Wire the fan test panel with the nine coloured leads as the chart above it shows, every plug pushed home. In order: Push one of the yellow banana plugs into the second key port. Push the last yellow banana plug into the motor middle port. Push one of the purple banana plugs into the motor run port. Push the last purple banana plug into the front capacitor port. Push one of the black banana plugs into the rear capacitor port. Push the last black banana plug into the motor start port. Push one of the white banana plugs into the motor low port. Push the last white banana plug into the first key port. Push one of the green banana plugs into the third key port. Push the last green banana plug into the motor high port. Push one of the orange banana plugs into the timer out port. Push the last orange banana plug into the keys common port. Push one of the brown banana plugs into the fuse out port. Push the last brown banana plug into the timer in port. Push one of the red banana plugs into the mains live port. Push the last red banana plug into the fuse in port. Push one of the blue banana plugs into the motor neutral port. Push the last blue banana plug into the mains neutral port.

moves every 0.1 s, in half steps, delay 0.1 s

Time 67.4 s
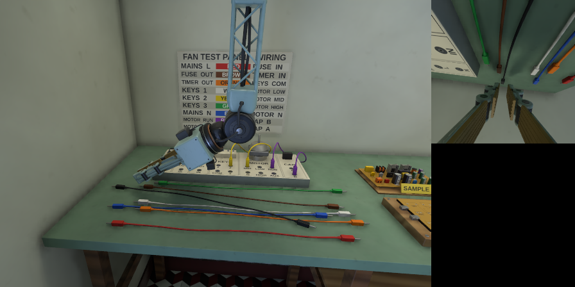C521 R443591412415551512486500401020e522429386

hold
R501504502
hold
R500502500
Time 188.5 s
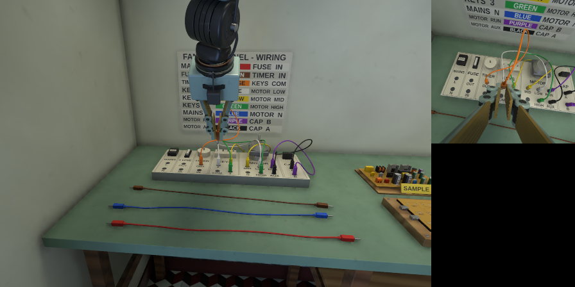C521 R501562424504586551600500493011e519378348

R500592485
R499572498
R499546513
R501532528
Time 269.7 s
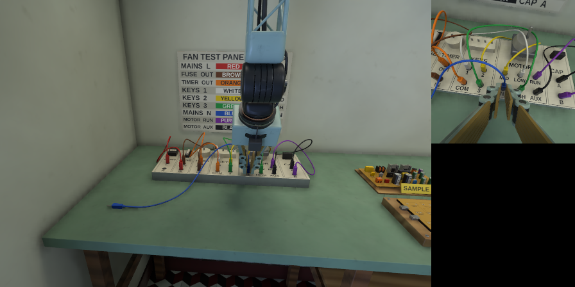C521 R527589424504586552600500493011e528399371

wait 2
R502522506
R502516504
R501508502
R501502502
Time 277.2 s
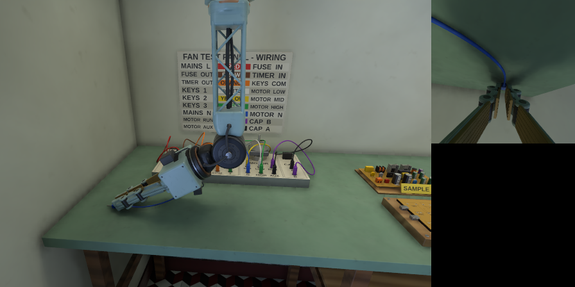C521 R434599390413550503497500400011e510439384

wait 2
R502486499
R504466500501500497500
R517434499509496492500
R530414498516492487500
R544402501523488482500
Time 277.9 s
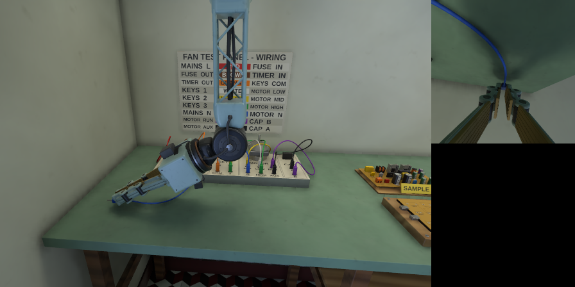C521 R436593390414551504497503400011e511431381

R552402504525486478500
R550404515528486479500
R545408529530486478500
R533416542531486480500
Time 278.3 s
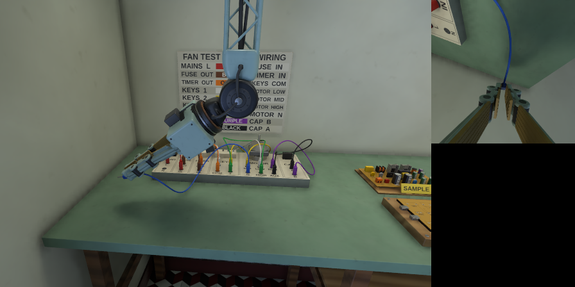C521 R446573391421561508506521402011e519404371

R528422549531488480500
R521426554533488479500
R519426555534488479500
R517428556534488477500
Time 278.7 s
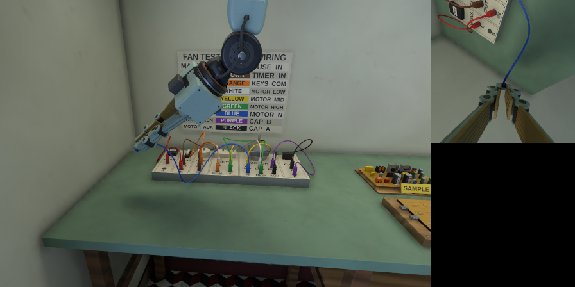C521 R452556401428568515520540411011e527385359

R516430556532488478500
R516432558532488478500
R517434560532488478500
R520440566531490476500
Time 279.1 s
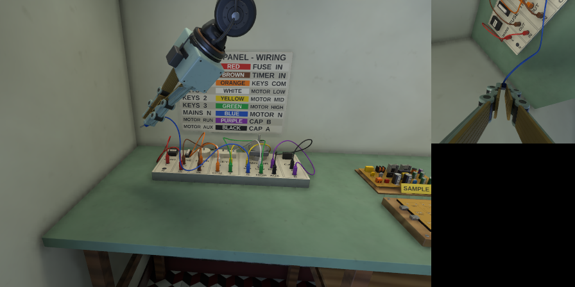C521 R455542412437574524535555424011e531372348

R518446573531490476500
R521458580530490474500
R523466588529490472500
R523480595528492468500
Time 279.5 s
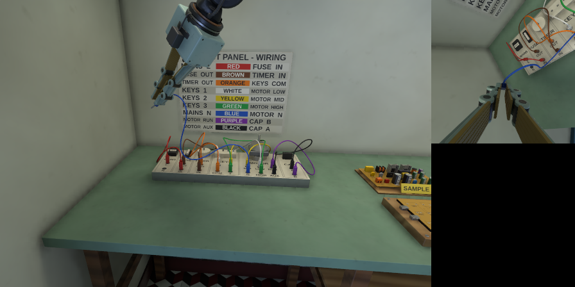C521 R459531426447577534551562440011e533366341

R523492599526494469500
R520502602525494467500
R519510605524492466500
R513524606521492463500
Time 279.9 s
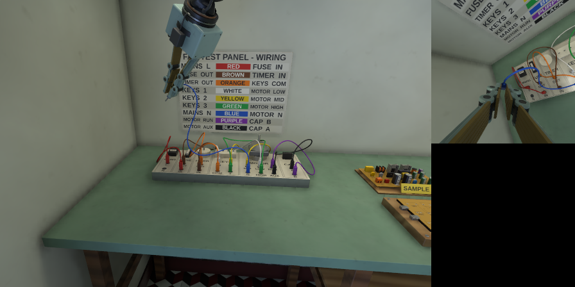C521 R464529445460580544568558455011e531368344

R505536607519490463500
R495552600515490463500
R487558591513490464500
R479570546508488464500
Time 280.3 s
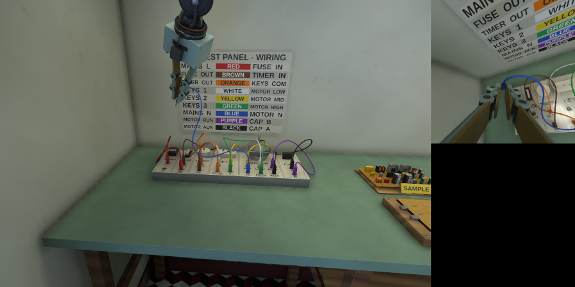C521 R466539464477583551584543468011e523380352

R473570494504484463500
R471550454504480463500
R476538423499480463500
R480530404496480465500
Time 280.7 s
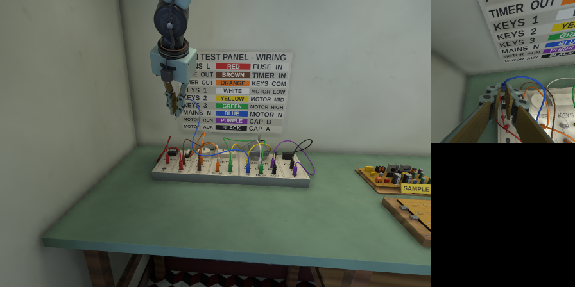C521 R461552465492585552595522480011e511391356

R482526397495482467500
R480530393495488478500
R480530387495496489500
R482536388
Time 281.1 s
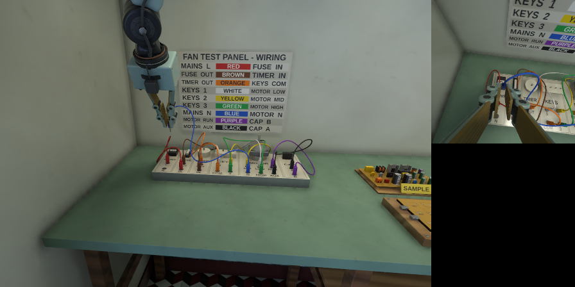C521 R457557445503586551600501492011e500390347

R484548396
R487572425
R493588457
R498588486
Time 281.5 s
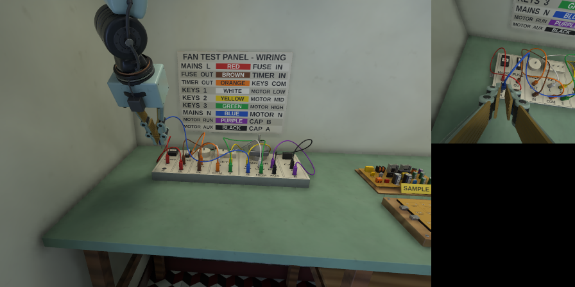C521 R454566425504586551600500492011e491391340

R502568499
R502544514
R503532527
R503514533
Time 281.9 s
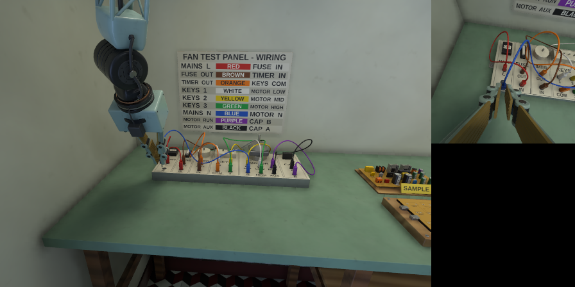C521 R454581424505586550600499492011e486402345

R504502529
R502496519
hold
hold
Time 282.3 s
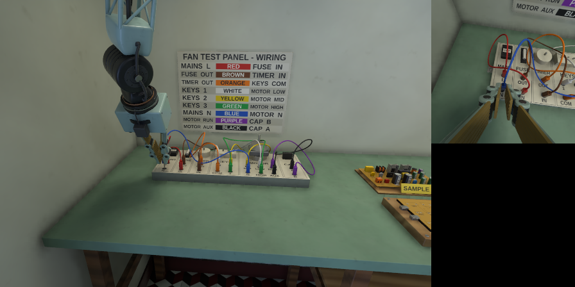C521 R454583430504587549600500492011e487405349

hold
R499506498
R497510499
R498512501
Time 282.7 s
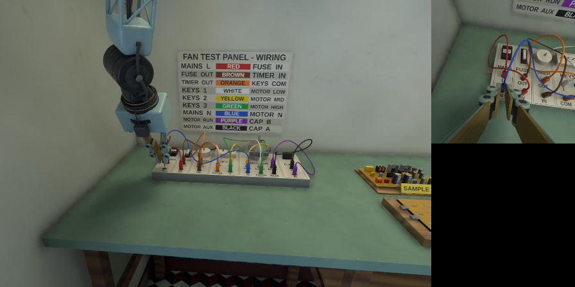C521 R454583430504587550600500492011e487405349

R500514500
R500514500
R500514500
R500510500
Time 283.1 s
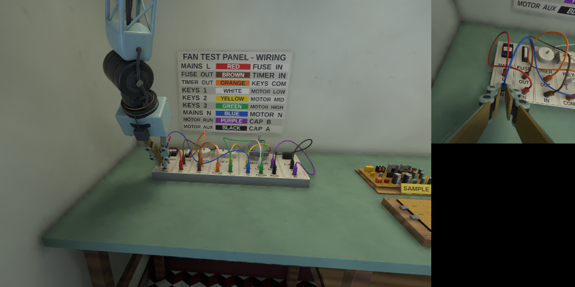C521 R454586430504586550600500492011e486407349

hold
hold
hold
R500508500
R500514500
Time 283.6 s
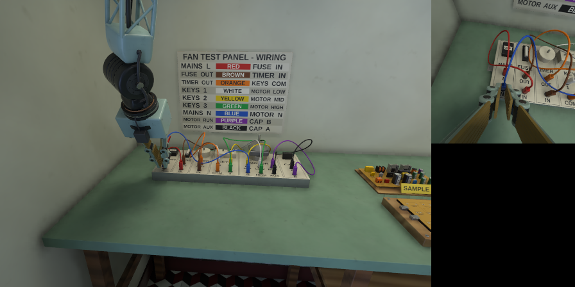C521 R454587430504586550600500492011e486408350

R501520502
R502524504
R502526504
R500524504
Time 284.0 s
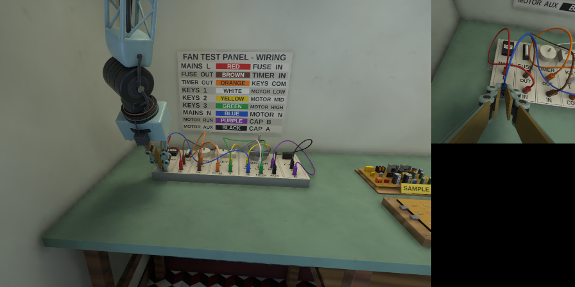C521 R454589430504586551600500492011e485409350

R501526506
hold
hold
R502524506
R502518504
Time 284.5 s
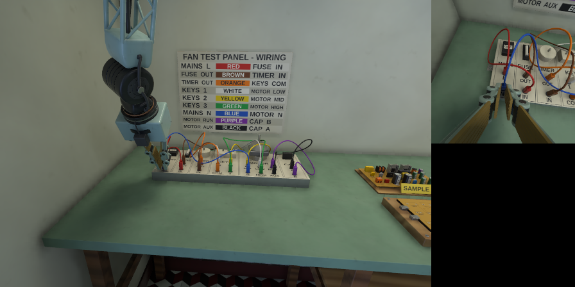C521 R454589430504586551600500492011e484410350

R501510502
R501504502
R501502502
R500500500
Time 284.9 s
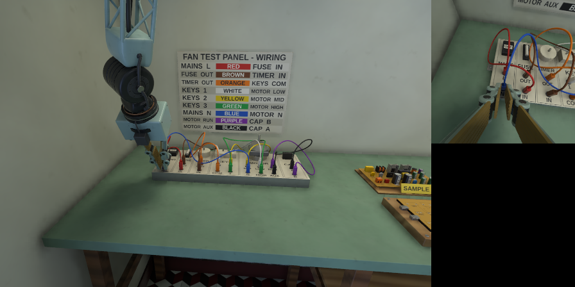C521 R454589430504586550600500492011e485409350

hold
hold
R502500499500500500510
R502500499500500500509
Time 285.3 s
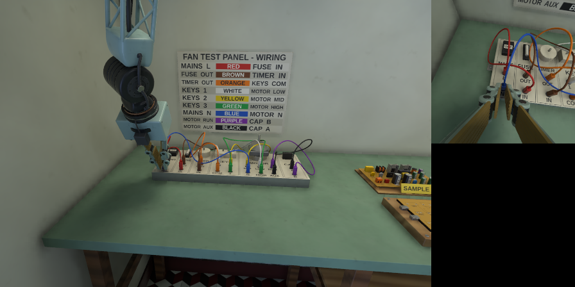C521 R454589430504586550600500492011e485409350

hold
hold
R498494496
R497480488
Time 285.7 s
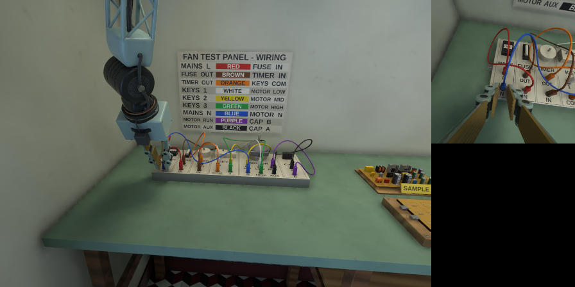C521 R454589430504586550600500492020e485409350

R498458475
R497434462
R495414454
R495406448
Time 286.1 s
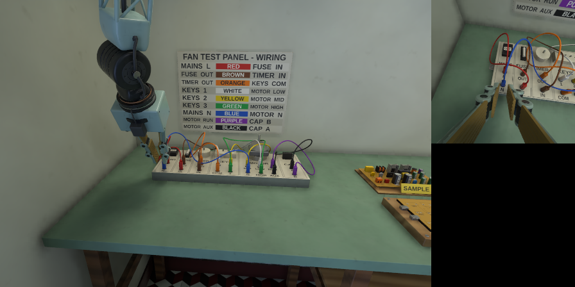C521 R453578424504586551600500492020e486402345

R498402449497500499540
R498400455497500499540
R498400466499500498540
R498404475499502498536
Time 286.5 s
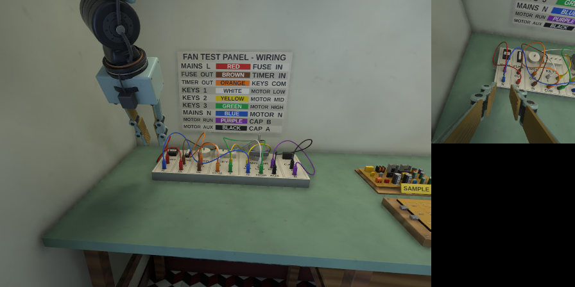C521 R453558414503586551600501493041e492384333

R500422485
R499446492
R498470496
hold
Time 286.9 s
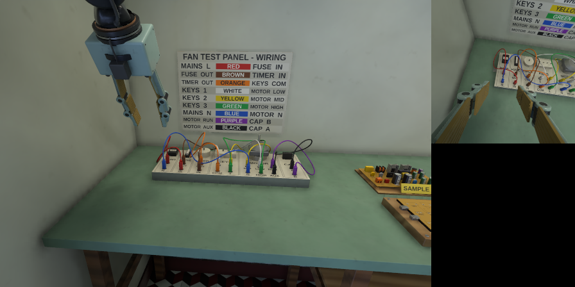C521 R453543411503586550600501492070e498373324

hold
hold
hold
hold
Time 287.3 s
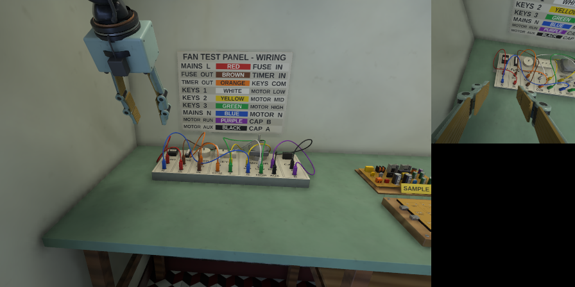C521 R453543411504586550600500492070e498372324

hold
hold
hold
hold
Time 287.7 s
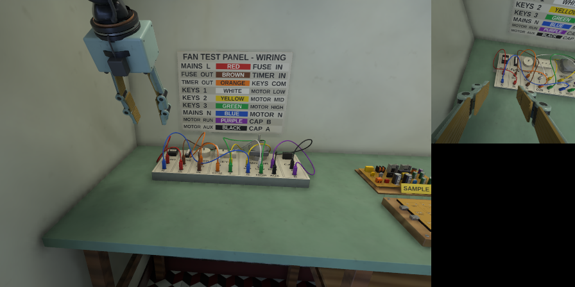C521 R453543411504586550600500492070e498372324

hold
hold
hold
hold
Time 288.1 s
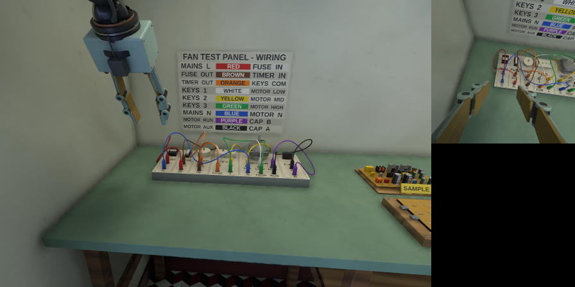C521 R453543411504586550600500492070e498372324

done
